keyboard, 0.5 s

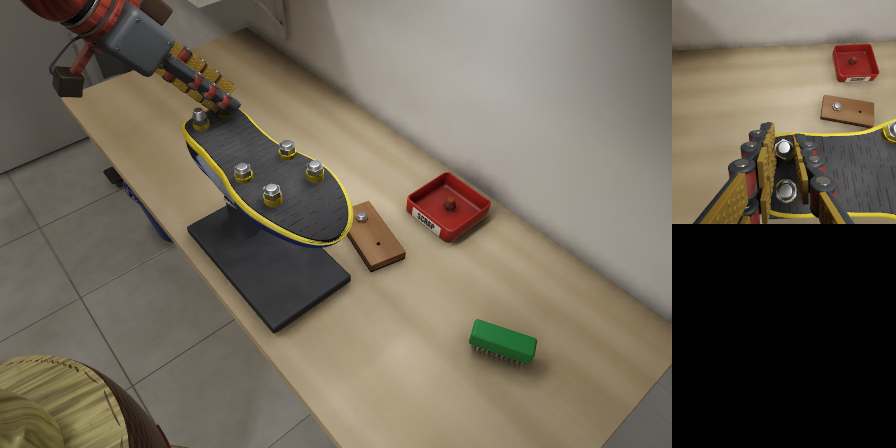R -151 388 560, 46 81 36, 63 -1 -78, 17. Camera 632, 0 75 66, 100 1 0

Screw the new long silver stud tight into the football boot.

> w3 e37 x5
